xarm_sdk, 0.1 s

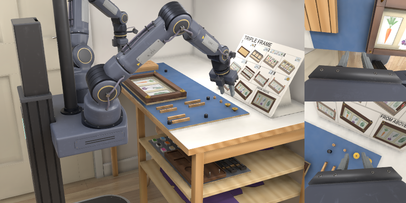R 630 -138 78, 40 23 -89, 49 -87 0, 39. L 341 450 121, 0 0 -100, 0 -100 0, 39. Camera -257 -1450 653, 35 86 -37, 92 -38 -3
right.set_servo_cartesian([630.2, -137.5, 77.7, -179.9, -27.2, 29.5])
right.set_gripper_position(301)
left.set_servo_cartesian([341.5, 450.1, 120.9, 179.9, -0.1, 0.2])
left.set_gripper_position(302)

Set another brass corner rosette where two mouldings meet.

right.set_servo_cartesian([635.0, -139.5, 58.8, -180.0, -28.0, 29.7])
left.set_servo_cartesian([341.4, 450.3, 120.8, 179.9, -0.1, 0.2])
